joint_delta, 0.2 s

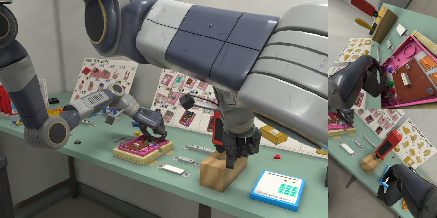R joints 107 78 -120 128 44 -41 28, 339 -299 116, 0 0 -100, 99 17 0, 4, tips 18 33 106, 18 61 108, 6 44 74, -10 40 66, -21 39 59. L joints -17 22 24 75 39 -75 -99, 548 67 30, 40 -11 -91, -12 98 -17, 1, tips 18 -34 106, 18 -57 108, 6 -43 67, -10 -41 60, -21 -40 54. Torso joints 621. Base. Camera -266 -518 428, 79 55 -27, 56 -83 -1

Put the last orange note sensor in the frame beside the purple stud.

R500500500500500500500501t500499500i500500500m500500500r500501500l500500500 L499499500499501502499499t500497499i501503498m500500500r500500500l500500500 B500500500
